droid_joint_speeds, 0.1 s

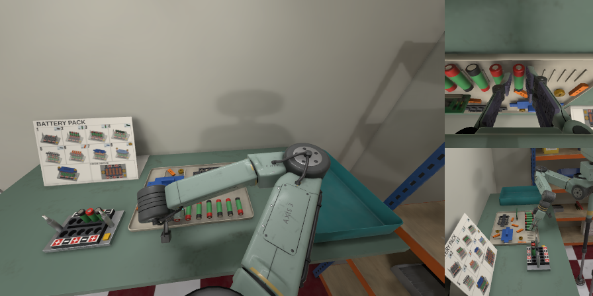R joints 48 102 -89 147 -109 85 -77, 579 119 30, 44 -1 -90, 2 100 0, 27. Torso joints 614. Base. Camera 243 -11 560, 81 -10 -58, -12 -99 0

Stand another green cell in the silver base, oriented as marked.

[0.00, 0.00, 0.00, 0.01, -0.01, 0.00, 0.02, 1.00, 0.000, 0.000, 0.000, 0.00]
